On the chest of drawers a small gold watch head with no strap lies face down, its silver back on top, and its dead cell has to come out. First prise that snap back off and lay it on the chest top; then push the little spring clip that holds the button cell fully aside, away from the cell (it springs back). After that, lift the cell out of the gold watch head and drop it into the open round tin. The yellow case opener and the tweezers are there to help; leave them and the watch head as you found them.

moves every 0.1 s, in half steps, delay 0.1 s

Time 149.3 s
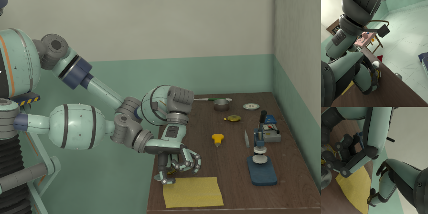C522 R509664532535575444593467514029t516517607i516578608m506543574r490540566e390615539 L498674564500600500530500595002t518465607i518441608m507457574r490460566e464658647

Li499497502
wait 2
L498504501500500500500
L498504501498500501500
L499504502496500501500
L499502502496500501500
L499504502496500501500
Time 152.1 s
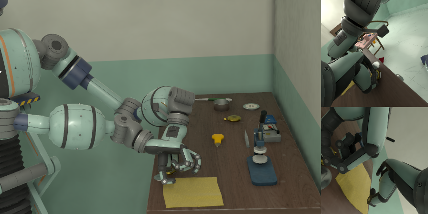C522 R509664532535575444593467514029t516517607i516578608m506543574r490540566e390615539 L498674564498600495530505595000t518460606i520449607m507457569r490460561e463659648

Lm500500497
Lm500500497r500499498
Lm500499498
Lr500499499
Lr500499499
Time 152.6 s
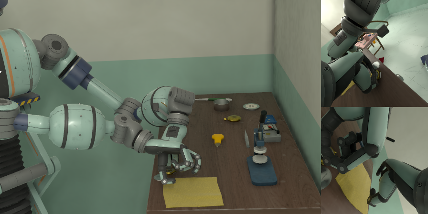C522 R509664532535575444593467514029t516517607i516578608m506543574r490540566e390615539 L498674564498600495530505595000t518460606i520449607m507456565r490458557e463659648

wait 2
L497496503t500498499i500502499
L497494503t499506502i499492501m500501503r500501503
L499488502499492502500t498518502i497479501m500500506r500501505
L499484502499482504500t498522502i497478500m500502505r500500507
L499482502499474504500t498517500i497482499m499500506r500501506
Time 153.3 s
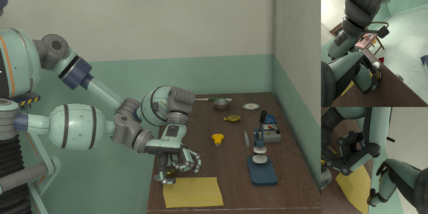C522 R509664532535575444593467514029t516517607i516578608m506543574r490540566e390615539 L498673564498600495528505596004t517467608i518440608m507456568r490459560e463659648

L499480502500468506500t500509499
L501482502500464508500t500503499
L501488502498464509500i500499500m500500501
L500494500498464507500
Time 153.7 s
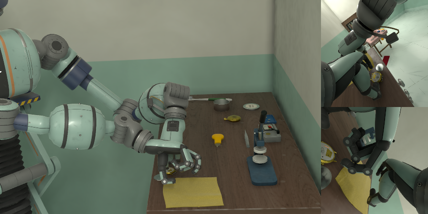C522 R509664532535575444593467514029t516517607i516578608m506543574r490540566e390615539 L498669564494600494507506600030t516484607i516422607m506456574r490460566e462661650

L499498502500462506500
L499500502500462506500
L499502502500464508500
L500500500498464509500
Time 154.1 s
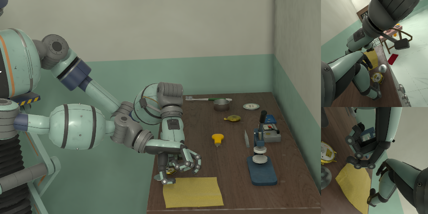C522 R509664532535575444593467514029t516517607i516578608m506543574r490540566e390615539 L498669564491599491479507598030t515484607i516422607m506457574r490460566e459664651

L500498500498464509500
L499500502500464506500
L499500502500464506500
L499500502500464506500
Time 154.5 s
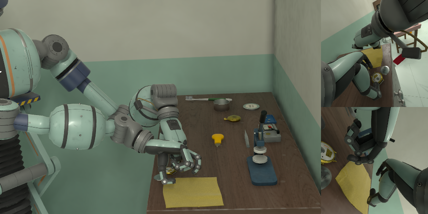C522 R509664532535575444593467514029t516517607i516578608m506543574r490540566e390615539 L499669564487598488455505589030t515484607i516422607m506457574r490460566e456667651

L501500502500464508500
L500500500500464508500
L498498501500468506500e486508469
L497498503499474504500
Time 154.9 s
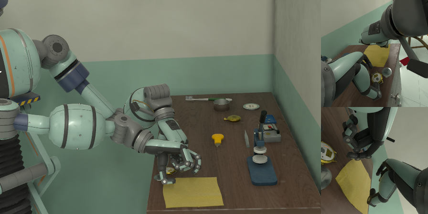C522 R509664532535575444593467514029t516517607i516578608m506543574r490540566e390615539 L499670564485597483431502572030t515484607i516422607m506457574r490460566e452670648

L499498502499480504500
L499498502501488502500
hold
hold
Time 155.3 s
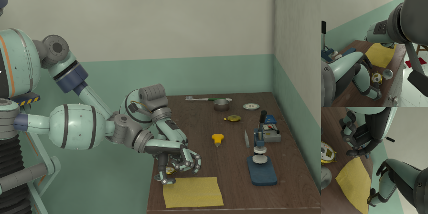C522 R509664532535575444593467514029t516517607i516578608m506543574r490540566e390615539 L499670564485597481422500563030t515484607i516422607m506457574r490460566e450671646

hold
L498502501
L498506501500502500500
L496510501
L496510501500502500500
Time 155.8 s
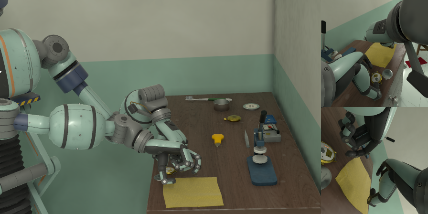C522 R509664532535575444593467514029t516517607i516578608m506543574r490540566e390615539 L499670564485597481423500563030t515484607i516422607m506457574r490460566e450671646

L494510502500502500500
L494510502500504500500
L496508501
L499506502
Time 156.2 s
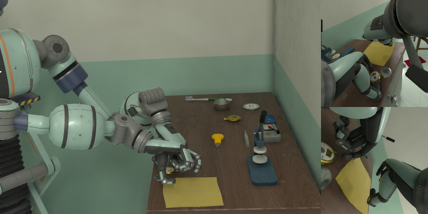C522 R509664532535575444593467514029t516517607i516578608m506543574r490540566e390615539 L498673564484597482424500565030t515484607i516422607m506457574r490460566e449672647

L499504502
L499504502
L499504502
L498504501
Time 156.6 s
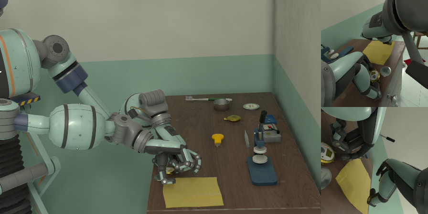C522 R509664532535575444593467514029t516517607i516578608m506543574r490540566e390615539 L498674564484597482424500565030t515484607i516422607m506457574r490460566e449672648

L498504501
L496504501
L497504503
L499498502t501501500
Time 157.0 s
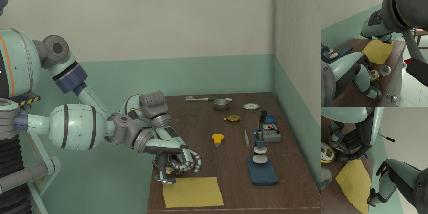C522 R509664532535575444593467514029t516517607i516578608m506543574r490540566e390615539 L498675563484597482424500565030t515484607i516422607m506457574r490460566e448673648

hold
hold
hold
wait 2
Lt500498499i500502500
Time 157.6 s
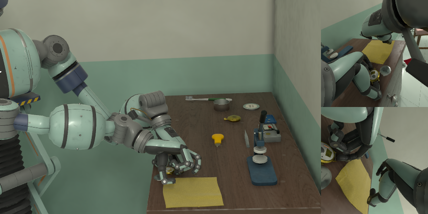C522 R509664532535575444593467514029t516517607i516578608m506543574r490540566e390615539 L498675564484597482424500565030t516484607i516422607m506457574r490460566e449673648

L499496502t500495499i500505500
hold
Lt500499500i500501500
Lt500497499i500503499m500500499r500500499
Lt500495499i500504499m500500497r500500497
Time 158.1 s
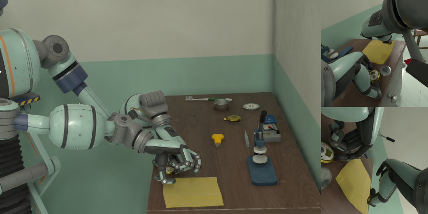C522 R509664532535575444593467514029t516517607i516578608m506543574r490540566e390615539 L498675564484597482424500565027t516482607i516424608m506457574r490460566e449673648

Lt500494499i501506499
Lt500494499i501507498m500500497r500500497
Lt500493499m500500497r500500497
Lt501492498i501508497m500500497r500500497
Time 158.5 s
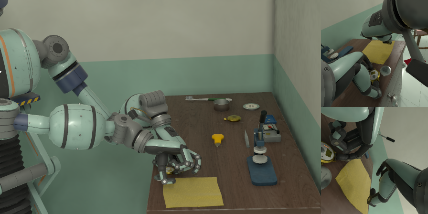C522 R509664532535575444593467514029t516517607i516578608m506543574r490540566e390615539 L498675564484597482424500565027t516482607i516424608m506457570r490460562e449673648

hold
Li501509498m500500497r500499497
hold
L498500501m501500497r500499498
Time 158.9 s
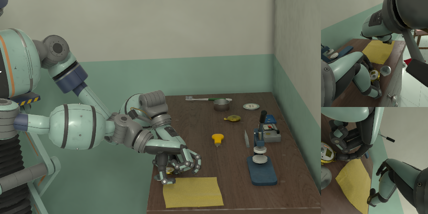C522 R509664532535575444593467514029t516517607i516578608m506543574r490540566e390615539 L498675564484597482424500565026t517481607i516424608m506456567r490459559e449673648

L498504501
Lm500499498r500499498
L497506503
hold
L498506501
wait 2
L499484502498500501500
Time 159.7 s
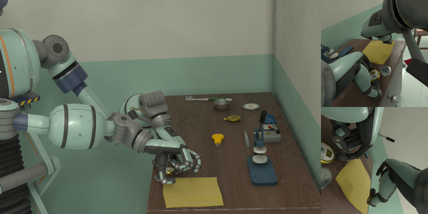C522 R509664532535575444593467514029t516517607i516578608m506543574r490540566e390615539 L498675564485597482424500565027t517481607i516424608m506455564r490458556e449673648

L497462503496500501500
L492446502487502497500
L481446499476504496500
L472454497468506496500
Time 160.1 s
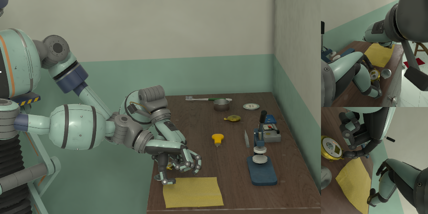C522 R510664532535575444593467514029t516517607i516578608m506543574r490540566e390615539 L498669563485596478425503566027t517481607i516424608m506455564r490458556e450672647

L470462496466506497500
L474470496470504497500
L479474497474504496500
L483480498479504497500
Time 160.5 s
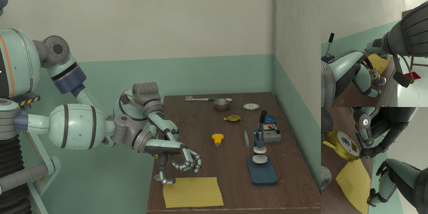C522 R509664532535575444593467514029t516517607i516578608m506543574r490540566e390615539 L492661562486590458427520566027t517481607i516424608m506455564r490458556e444676650

L485484500483502498500t499492498m500499499r499499500
hold
hold
L498498501
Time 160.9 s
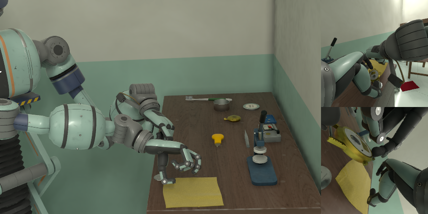C522 R509664532535575444593467514029t516517607i516578608m506543574r490540566e390615539 L490657561487584448429528564027t516481607i516424608m506455563r489457556e440678651

hold
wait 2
Rt504501501i500503501m500500501
Rt527515504i500518506m499499515r500499507 L499498502
Rt546535497i502540505m498529545r498508533
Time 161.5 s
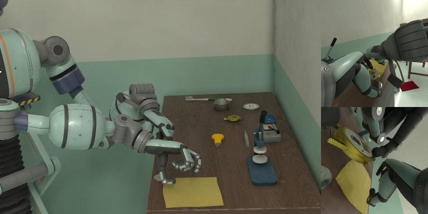C522 R509664532535575444593467514029t520518608i516580609m506543575r490540566e390615539 L490657561487584448429528564027t516481607i516424608m506455563r489457556e440678651

Rt546554482i506550495m498581543r495550553
Rt523561469i508540486m499600511r492593529
Rt494553469i508521487m500573484r493592493
Rt486533479i505509492r498554476
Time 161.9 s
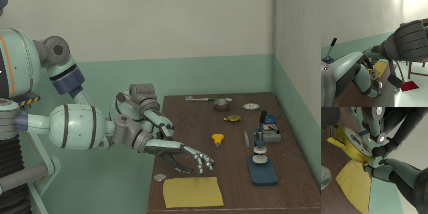C522 R509664532535575444593467513036t570589582i524638602m504641613r482626612e390615539 L490657561487584448429528564027t516481607i516424608m506455563r489457556e440678651

Rt494512490i501500500m500506495r501515489
Rt496494505i494478518m500478513r501495504
Rt492478514i491446528m500431515r502457521
Rt480465514i493421520m501405481r505414504
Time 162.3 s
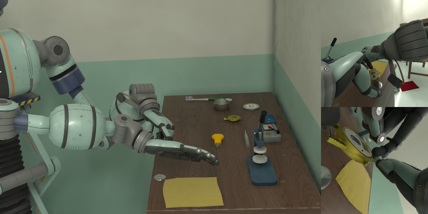C522 R509664532535575444593467514017t560597578i522627613m504632618r483636605e390615539 L490657561487584448429528564027t516481607i516424608m506455563r489457556e440678651

Rt469458502i497437506m502428454r507414465
Rt472465494i501464497m501469460r506448450
Ri501489498
Rt491490497i500496499r500498490
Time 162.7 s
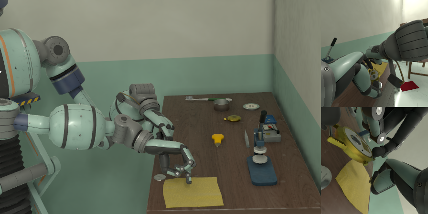C522 R509664532535575444593467514000t528551583i517553626m506544580r490541575e390615539 L490657561487584448429528564027t516481607i516424608m506455563r489457556e440678651

Rt496496498i500496499m501500495r500500494
R488496503504498499500i500496499 L501502504504502501500
R483494505510494497500e488520485 L508510506513502501500
R474490505517490495500m500500499e474524465 L515518509521504501500
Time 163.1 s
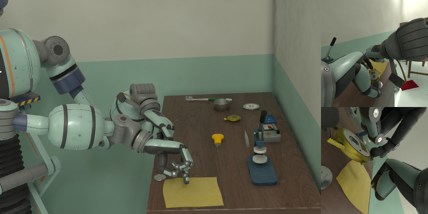C522 R509664532536576445593466514000t522545580i517549625m506544575r490540567e389615539 L490658561486586450429527565027t516481607i516424608m506455563r489457556e440678651

R467490507523486494500 L519524509525504502500
R461484508529484492500 L521524511530504503500
R457484509531482492500 L520524511528504503500
R459486511531482492500 L518520512525502502500
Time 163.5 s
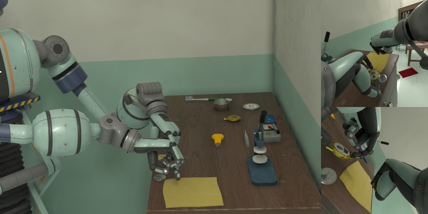C522 R503661534544582463590459517000t521545580i517548625m506544575r490540566e381618527 L495664563484593467431513571027t516481607i516424608m506455563r489457556e447674651

R460488513531482494500 L513518511521502501500
R465492517531480494500 L510520508516502500500
R469500523529480492500 L508526506513502501500
R472506528529482492500 L503528503
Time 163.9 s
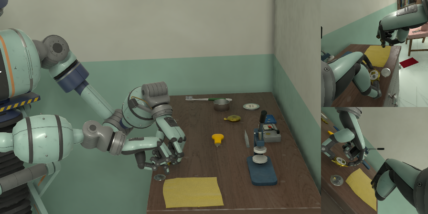C522 R496659537552585488585450519000t521545580i517548625m506544575r490540566e372618517 L497669565482597481432502573027t516481607i516424608m506455563r489457556e452670650

R475510531531482494500 L501524502502500499500
R478510533531480494500 L499518502
R478510533531480492500
R478510533531482492500 L499500502500500500500
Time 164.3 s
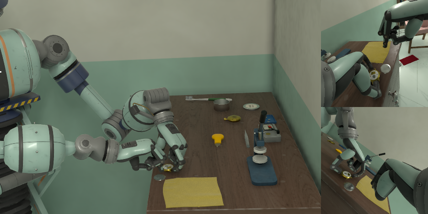C522 R492661543556581514579442518000t521545580i517548625m506544575r490540566e367620513 L498673566482597483432500573027t516481607i516424608m506455563r489457556e451671651

R479510530531484492500
R479510530531482492500
R480510532529482492500
R479508530528482495500
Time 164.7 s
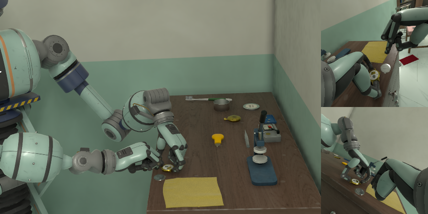C522 R489663549558572538574434514000t521545580i517548625m506544575r490540566e367617513 L498674566482597483432500573027t516481607i516424608m506455563r489457556e451671651

R480508528528484495500
R487510528525486493500
R495514535521488494500
R504514538514492496500
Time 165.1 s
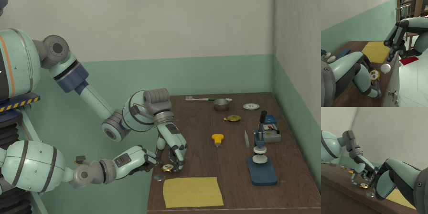C522 R486664556555561557569429509000t521545580i517548625m506544575r490540566e369618515 L498673566482597483432500573027t516481607i516424608m506455563r489457556e451671651

R515512540508496498500
R518512537
R514510531e531526539
R508504521e522522529
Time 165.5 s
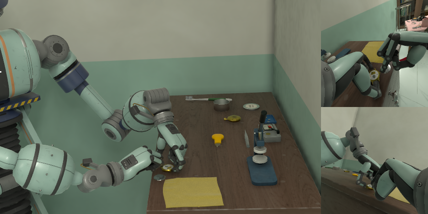C522 R490667563554557562568427507000t521545580i517548625m506544575r490540566e374623521 L498673566482597483432500573027t516481607i516424608m506455563r489457556e451671651

R501502510e514514521
hold
hold
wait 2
L498502501
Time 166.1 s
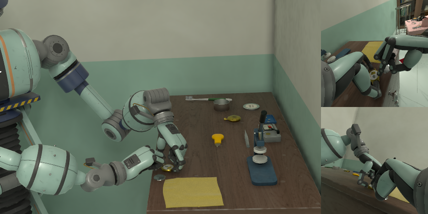C522 R491668564554557561568427507000t521545580i517548625m506544575r490540566e375625522 L498673566482597483432500573027t516481607i516424608m506455563r489457556e451671651

L498504501
L499504502
L499502502
L499504502
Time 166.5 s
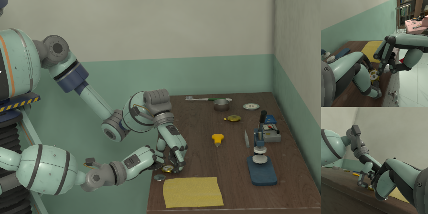C522 R491668564554557561568427507000t521545580i517548625m506544575r490540566e375625522 L498674566482597483432500573027t516481607i516424608m506455563r489457556e451671651

L497504503
L499498502
L499498502
hold
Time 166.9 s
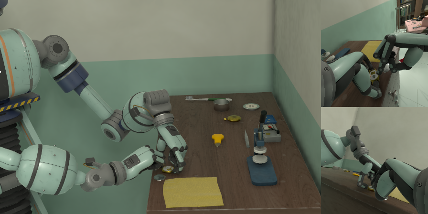C522 R491668564554557561568427507000t521545580i517548625m506544575r490540566e375625522 L498675566482597483432500573027t516481607i516424608m506455563r489457556e451671651

hold
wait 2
R497498505
R504500507
R511504512
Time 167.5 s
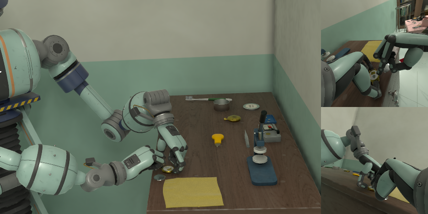C522 R491668564554557561568427507000t521545580i517548625m506544575r490540566e375625522 L498675566482597483432500573027t516481607i516424608m506455563r489457556e451671651

R512508515e525520539
R509508512e522524538
R504508509e517520533
R500504506e517516526
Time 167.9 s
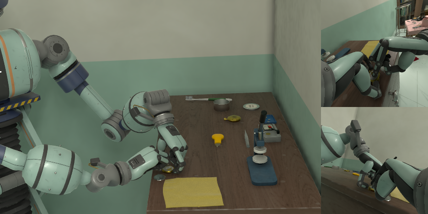C522 R495669567554557562568427507000t521545580i517548625m506544575r490540566e378628527 L498675566482597483432500573027t516481607i516424608m506455563r489457556e451671651

R495504505
hold
hold
hold
